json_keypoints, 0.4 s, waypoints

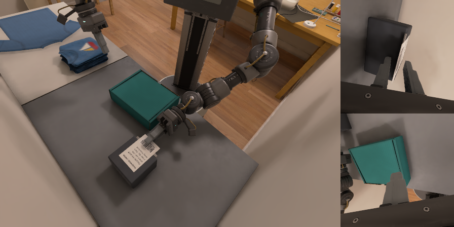R 577 -232 201, 14 40 -91, -30 -86 -42, 0. L 803 60 76, 89 -39 -23, 21 -9 97, 25. Base. Camera 1035 168 625, -56 -13 -82, -36 93 10
{"right": {"points": [559.8, -279.8, 309.7, 579.6, -223.3, 205.2, 573.6, -240.4, 196.7]}, "left": {"points": [696.1, 106.7, 103.5, 808.1, 58.4, 97.7, 798.5, 62.2, 54.2]}, "base": [0.0, 0.0, 0.000]}

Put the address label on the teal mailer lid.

{"right": {"points": [559.9, -279.9, 309.7, 579.6, -223.3, 205.2, 573.6, -240.4, 196.7]}, "left": {"points": [696.0, 106.7, 103.5, 807.5, 58.5, 95.8, 798.9, 62.0, 56.2]}, "base": [0.1, 0.0, 0.000]}
